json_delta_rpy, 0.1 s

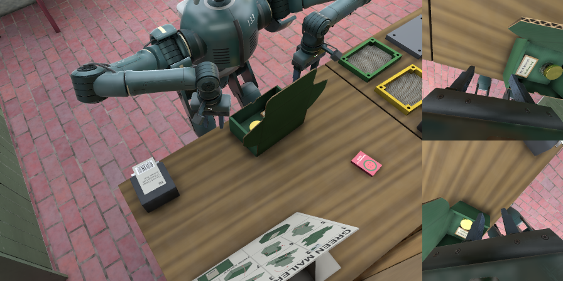R 320 -213 173, -1 0 -100, -63 -78 0, 38. L 302 167 143, 0 -1 -100, 13 -99 1, 77. Base. Camera 839 -442 957, -50 20 -84, 51 86 -9

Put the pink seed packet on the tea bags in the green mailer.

{"left": {"position": {"x": 11.9, "y": 23.8, "z": -0.2}, "rotation": {"roll": 0.0, "pitch": 0.0, "yaw": 0.5}}}
